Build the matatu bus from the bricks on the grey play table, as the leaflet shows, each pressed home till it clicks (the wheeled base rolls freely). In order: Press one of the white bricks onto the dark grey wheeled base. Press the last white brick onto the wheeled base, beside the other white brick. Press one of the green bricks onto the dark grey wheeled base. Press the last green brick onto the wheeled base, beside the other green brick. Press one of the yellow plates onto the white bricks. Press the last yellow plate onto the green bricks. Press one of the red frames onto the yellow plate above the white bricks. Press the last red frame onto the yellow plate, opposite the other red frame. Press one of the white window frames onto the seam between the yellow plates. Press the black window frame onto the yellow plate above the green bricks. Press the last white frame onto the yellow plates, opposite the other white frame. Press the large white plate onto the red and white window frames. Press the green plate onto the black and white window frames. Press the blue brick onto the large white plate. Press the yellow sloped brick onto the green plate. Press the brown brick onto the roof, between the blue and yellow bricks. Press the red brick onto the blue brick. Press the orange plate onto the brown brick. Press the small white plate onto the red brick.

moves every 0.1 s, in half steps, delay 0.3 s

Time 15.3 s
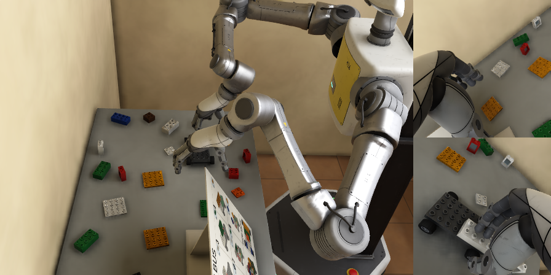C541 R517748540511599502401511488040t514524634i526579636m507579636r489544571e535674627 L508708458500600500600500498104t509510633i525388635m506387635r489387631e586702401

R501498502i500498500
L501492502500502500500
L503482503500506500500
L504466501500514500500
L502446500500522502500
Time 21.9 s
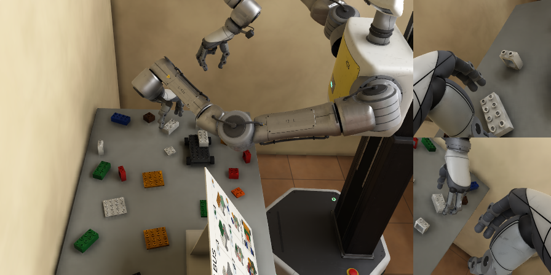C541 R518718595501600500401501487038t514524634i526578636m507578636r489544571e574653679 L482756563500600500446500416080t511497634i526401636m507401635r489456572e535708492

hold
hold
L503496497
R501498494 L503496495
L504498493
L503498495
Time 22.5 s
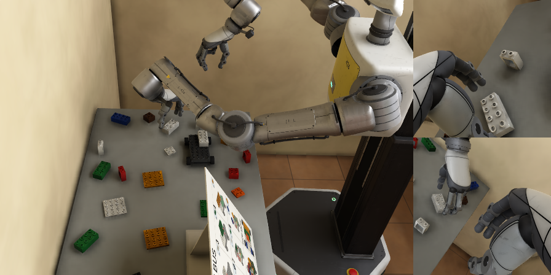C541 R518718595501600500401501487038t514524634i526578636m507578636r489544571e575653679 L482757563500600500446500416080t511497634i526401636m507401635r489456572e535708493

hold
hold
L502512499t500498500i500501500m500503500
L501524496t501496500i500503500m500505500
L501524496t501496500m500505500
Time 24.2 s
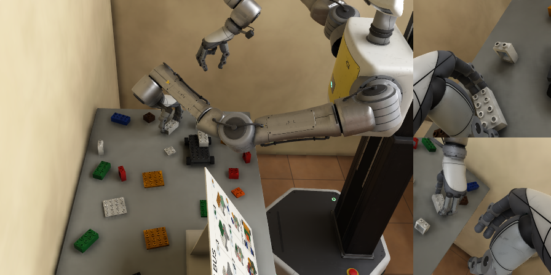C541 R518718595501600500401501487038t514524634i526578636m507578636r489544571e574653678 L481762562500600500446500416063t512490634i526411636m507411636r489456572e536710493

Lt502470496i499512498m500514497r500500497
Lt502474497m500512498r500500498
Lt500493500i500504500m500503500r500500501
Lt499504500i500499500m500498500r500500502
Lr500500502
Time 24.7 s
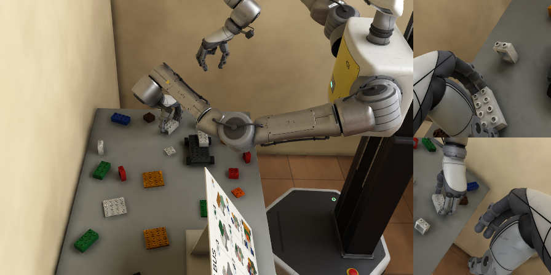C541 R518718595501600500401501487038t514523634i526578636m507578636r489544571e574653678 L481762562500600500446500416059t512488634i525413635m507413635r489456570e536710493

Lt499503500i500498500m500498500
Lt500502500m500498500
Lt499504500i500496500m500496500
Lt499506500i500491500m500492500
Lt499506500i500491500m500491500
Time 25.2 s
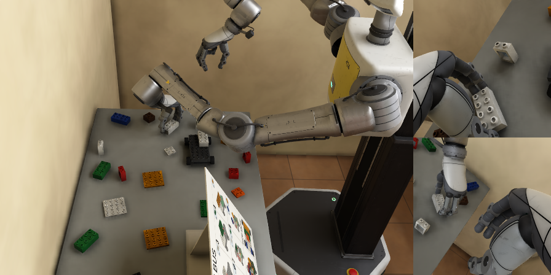C541 R518718595501600500401501487038t514524634i526578636m507578636r489544571e574653678 L481762562500600500446500416064t512491634i526412635m507411635r489456571e536710493

hold
Lt500501500
Li500499500
hold
hold
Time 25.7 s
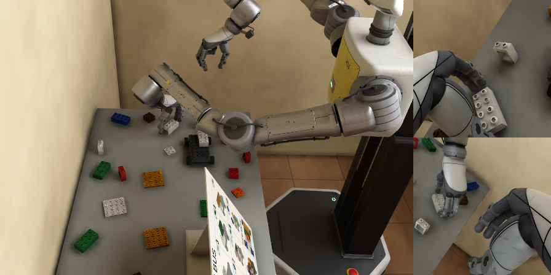C541 R518718595501600500401501487038t514524634i526578636m507578636r489544571e574653678 L481762562500600500446500416080t511498634i526402635m507401635r489456571e536710493

L503496497
L503486497
L504476499
L504472499
L502472499
L502482499
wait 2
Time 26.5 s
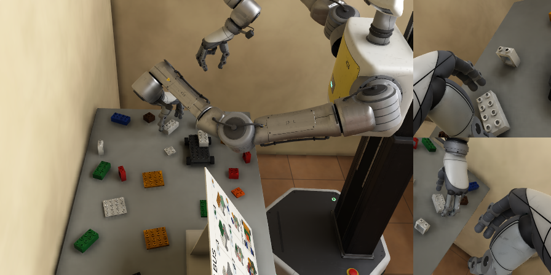C541 R518718595501600500401501487038t514524634i526578636m507578636r489544571e574653678 L482758562500600500446500416081t511498634i526401635m507400635r489456571e536709492

hold
hold
L503496497
L501498496
L501502496
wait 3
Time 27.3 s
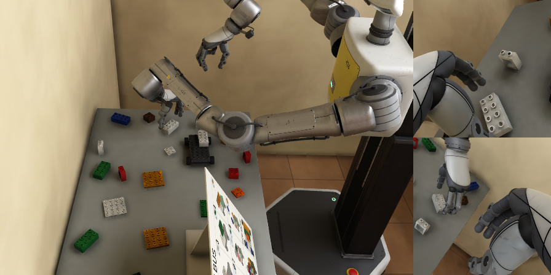C541 R518718595501600500401501487038t514524634i526578636m507578636r489544571e574653678 L481756562500600500446500416081t511498634i526401635m507400635r489456571e535708492

L503510497500502500500t500497500i500504500m500504500
L501522496t501496500i500506500m500505500
L500522498m500505500
L502516499t501496500i500506500m500505500
L503510497t501496500i500506500m500505500
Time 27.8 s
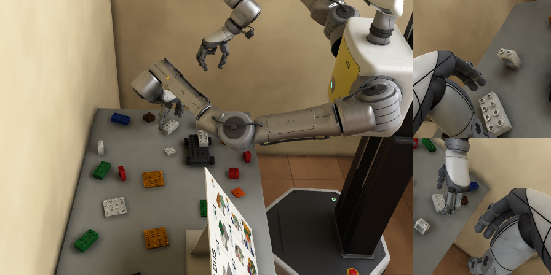C541 R518718595501600500401501487038t514524634i526578636m507578636r489544571e574653678 L481758562500600500446500416080t511497634i526402635m507401635r489456571e535708492

Lt501496500i500505500m500505500
L504498499t501496500i500505500m500505500
Lt501496500i500505500m500505500
Lt500501500i500501500m500505500
Lt500499500m499500500
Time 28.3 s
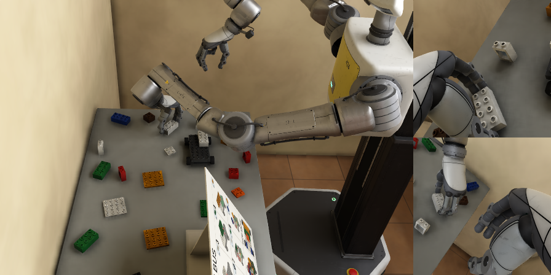C541 R518718595501600500401501487038t514524634i526578636m507578636r489544571e574653678 L481762562500600500445500416065t512491634i526411635m507409635r489456571e536710494

Lt501485499i499506499m500505499r500500498
Lt502469496i499514498m500511497r500500497
Lt503460492i498519497m500518495r500500497
Lt503463492i498519497r500500497
Lt503462491i498521496m499520495r500500497
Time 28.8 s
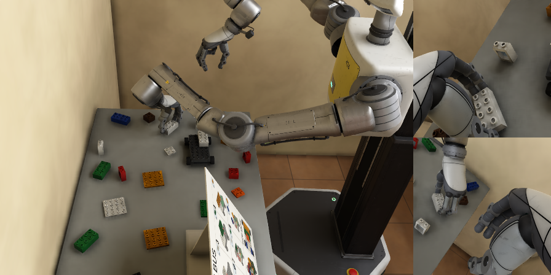C541 R518718595501600500401501487038t514524634i526578636m507578636r489544571e574653678 L481762562500600500445500416059t512489634i526414635m507413635r489456571e536710494

Lt503462491r500500497
L503496497t503462491r500500497
L503486497t503462491r500499497
L502474499t503462491r500499497
L502456499500496500500t503462491r500499497
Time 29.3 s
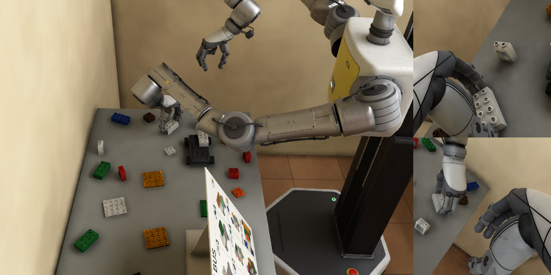C541 R518718595501600500401501487038t514524634i526578636m507578636r489544571e574653678 L481762562500600500445500416057t512487634i526414635m507413635r489456566e536710494

L505442495500492500500t503462491
L511438488500482500500t503462491r500499498
L517446480500472498500t503462491
L528462470500468498500t503462491r500498499
L539480460500466498500t503462491
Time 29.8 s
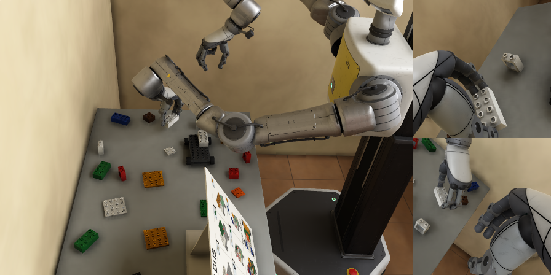C541 R518718595501600499401501487038t514524634i526578636m507578636r489544571e574653678 L482752561500600500449500414057t512487634i526414635m507414635r489455561e535708491

L545492453500464500500t503462491e528540414
L547498450500464500500t503462491
L550500449500464498500t503462491
L547500450500466498500t502462491
L545502453500468498500t502462491
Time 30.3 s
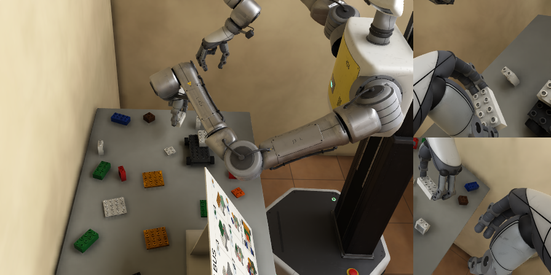C541 R518718595501600499401501487038t514524634i526578636m507578636r489544571e574653679 L490745552500600499479499402057t512487634i526414635m507414635r489453560e539716470

L539504458500470498500t502462491
L528506470500480500500t502462491
L517506482500488500500t502462491
L508504492t502462491
Lt502462491i498521497
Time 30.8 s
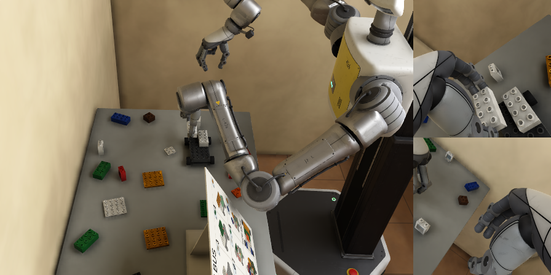C541 R518718595501600499401501487038t514524634i526578636m507578636r489544571e574653679 L502746540500600500509500400057t512487634i526414635m507414635r489453560e550726451

Lt502462491
Lt502462491
Lt502462490m499519495
Lt502461490
Lt502461491
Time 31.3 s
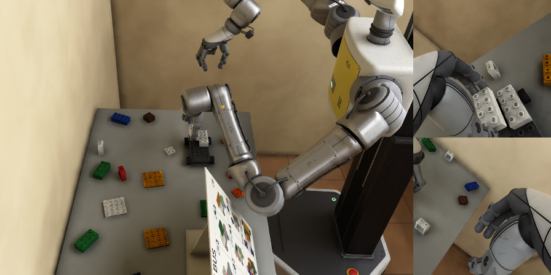C541 R518718595501600500401501487038t514524634i526578636m507578636r489544571e574653679 L503747538500600500513500401057t512487634i526414635m507414635r489453560e553727448

Lt502461491
Lt502462491
Lt502461491
Lt502461491
Lt502461491
L500500500t502461491
L498500500500500498500t502461491
L500502500t502461491
L500506500500500498500t502461491
L502514499t502461491
L502520499t502461491
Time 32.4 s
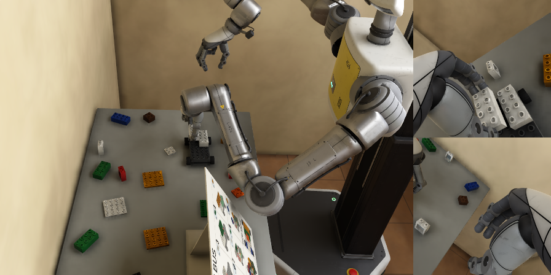C541 R518718595501600500401501487038t514524634i526578636m507578636r489544571e574653679 L503747539501600500513500401057t512488634i526414636m507414635r489453560e552727449

L502522499t501461491
L502516499t501461491
L502510499t501461491
Lt501461491
Lt501461491
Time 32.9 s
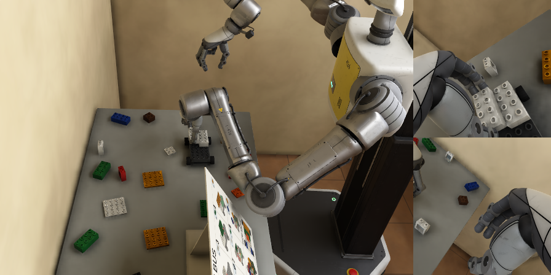C541 R518718595501600500401501487038t514524634i526578636m507578636r489544571e574653679 L503751539502600500513500401057t512488634i526414636m507414635r489453560e554729449

Lt501461491
Lt501461491
Lt501461491
L502500499t501461491
L502502499500500498500t501461491
L505502497t501461491
L502500499t501461491
L500498498t501461491
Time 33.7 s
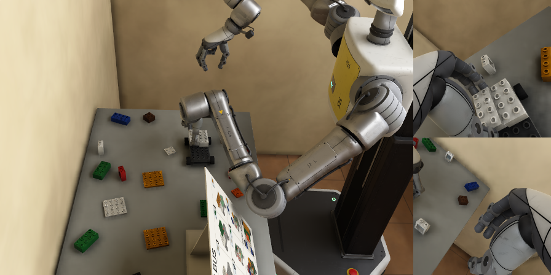C541 R518718595501600500401501487038t514524634i526578636m507578636r489544571e574653679 L503753539502600500513500401057t512488634i526414636m507414635r489453560e554730449

L499498498t501461491
L500500498t501461491
Lt501461491
L502504499t501461491
L502506499t501461491
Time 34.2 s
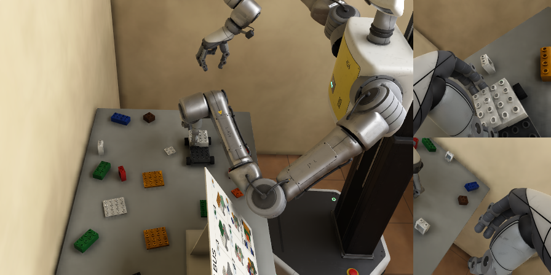C541 R518718595501600500401501487038t514524634i526578636m507578636r489544571e574653679 L503753538503600500512500401057t512488634i526414636m507414635r489453560e554730449

L502506499t501461491
Lt501461491
L502500499t501461491m500518496
Lt500461491
L502500499t500461491
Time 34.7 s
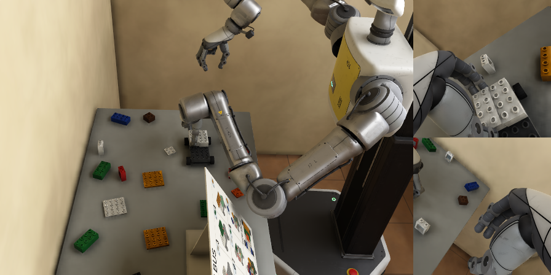C541 R518718595501600500401501487038t514524634i526578636m507578636r489544571e574653679 L503754539503600500513500401057t512488634i526414636m507414635r489453560e554730449

Lt500461491
Lt500461491
Lt500461491
Lt500480497i499510498m500510498
Lt500499500i500501500m500501500
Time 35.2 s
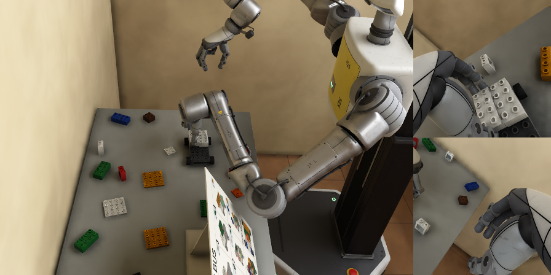C541 R518718595501600500401501487038t514524634i526578636m507578636r489544571e574653679 L503753539503600500513500401057t512488634i526414636m508414635r489453560e554730449

Lt500501500i500499500m500499500
hold
Lt500499500i500499500m500499500
Lt500499500i500499500m500499500
Lt499503500i500495500m500495500
Lt499504500i500493500m500493500r500502505
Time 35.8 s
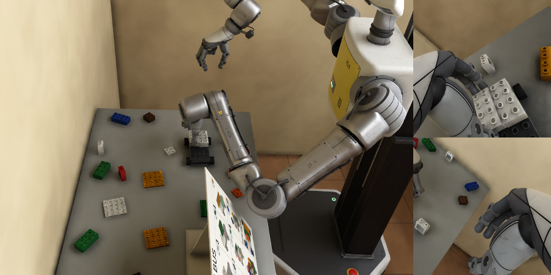C541 R518718595501600500401501487038t514524634i526578636m507578636r489544571e574653679 L503754538503600500513500401062t512491634i526413635m508412635r489453560e554730449

Lt500502500i500495500m499495500
Lt500499500i500499500m499499500r500501506
L502488499m499502500r500501506
L502474499t500498500r500501505
L503470488498500501500m500501500r500502504
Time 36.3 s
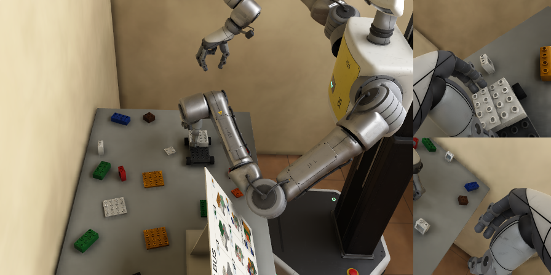C541 R518718595501600500401501487038t514524634i526578636m507578636r489544571e574653679 L503754539503600500513500401071t511493634i526406636m507406635r489455564e554730449

L505476470493500502500t500499500r500501502
L507484456491500502500
L507490454489500501500
L506502467491500502500
L504518484
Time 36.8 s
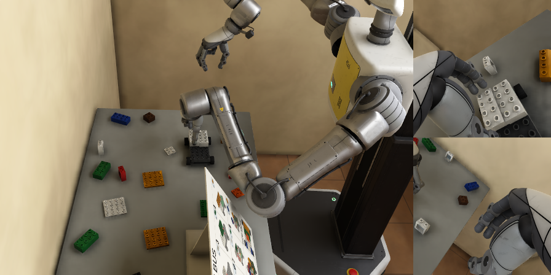C541 R518718595501600500401501487038t514524634i526578636m507578636r489544571e574653679 L503749537502600499513498401068t512491634i526407636m507408635r489456571e553727447

L503528495
L503536497i499500500
L500538498
hold
L501516494
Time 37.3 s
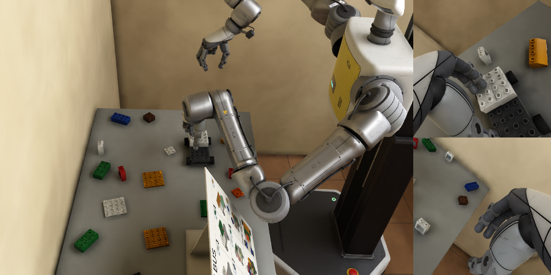C541 R518718595500600500401500487038t514523634i526578636m507578636r489544571e574653679 L504749529500600494513494401067t512491634i526408635m507408635r489457571e555726442

L501484494i499502502
L501468496i500503502
L502472500
Li500500499
L504496499
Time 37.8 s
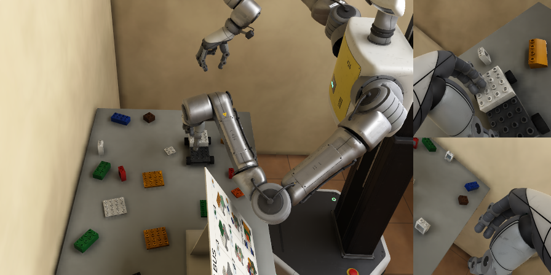C541 R518719594501600500401501487038t514524634i526578636m507578636r489544571e574653678 L504749528501600495513495401068t512491634i525407635m507408635r489457571e555726442

L502498499
L500502498501500496500
L501508496500500490500
L501516496500502490500
L500524498501502494500
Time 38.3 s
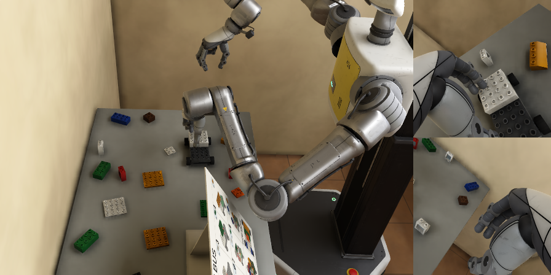C541 R518718594501600500401500487038t514524634i526578636m507578636r489544571e574653679 L504746528501600492513492401067t512491634i525408635m507408635r489457571e554724442

L502528499
L502528499
L503528497
L503526497i501498501m500499502
L503508497
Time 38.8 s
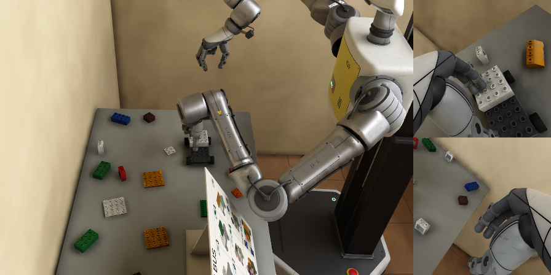C541 R518718594501600500401501487038t514524634i526578636m507578636r489544571e574653679 L504750528507600494511493401066t512491634i525408635m507408634r489457571e554725443

L503476497m500498503
L502462499i501498500
L504470499
Lm500501499
L502496499i499501500
